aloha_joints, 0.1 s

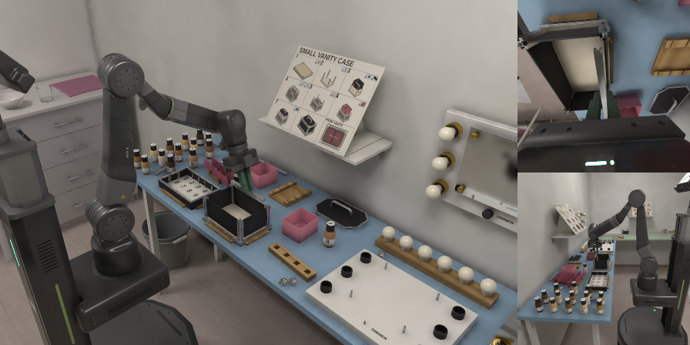R joints 8 20 99 -23 61 94, 452 -191 123, 0 -35 -94, 100 -1 0, 10. Torso joints 245. Base. Camera -386 -1127 908, 60 63 -50, 73 -69 0
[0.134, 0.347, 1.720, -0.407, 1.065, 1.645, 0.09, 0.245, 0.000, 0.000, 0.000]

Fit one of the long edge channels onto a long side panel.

[0.139, 0.351, 1.722, -0.398, 1.059, 1.647, 0.00, 0.245, 0.000, 0.000, 0.000]
